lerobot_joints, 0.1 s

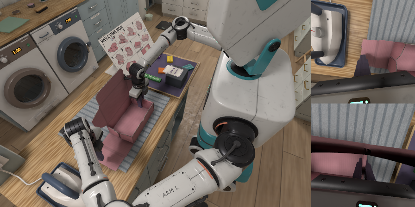R joints 93 15 -111 85 -86 69 -108, 480 -49 17, 2 0 -100, -6 -100 0, 9. L joints 86 55 -90 92 87 -86 48, 495 321 75, 0 0 -100, 20 -98 0, 0. Torso joints 372. Base. Camera 159 460 791, 25 -56 -79, -92 -38 -2
{"right_j1.pos": 92.8, "right_j2.pos": 15.2, "right_j3.pos": -111.3, "right_j4.pos": 85.0, "right_j5.pos": -86.1, "right_j6.pos": 69.4, "right_j7.pos": -107.8, "right_grip.pos": 7, "left_j1.pos": 85.7, "left_j2.pos": 55.0, "left_j3.pos": -90.5, "left_j4.pos": 91.5, "left_j5.pos": 87.5, "left_j6.pos": -86.1, "left_j7.pos": 48.4, "left_grip.pos": 0, "t1.pos": 372.5, "forward.pos": 0.0, "left.pos": 0.0, "turn_left.pos": 0.0}

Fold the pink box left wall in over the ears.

{"right_j1.pos": 92.2, "right_j2.pos": 14.9, "right_j3.pos": -111.3, "right_j4.pos": 83.7, "right_j5.pos": -85.4, "right_j6.pos": 69.7, "right_j7.pos": -108.8, "right_grip.pos": 3, "left_j1.pos": 83.9, "left_j2.pos": 55.7, "left_j3.pos": -90.7, "left_j4.pos": 90.0, "left_j5.pos": 86.6, "left_j6.pos": -84.2, "left_j7.pos": 37.2, "left_grip.pos": 0, "t1.pos": 372.2, "forward.pos": 0.0, "left.pos": 0.0, "turn_left.pos": 0.0}
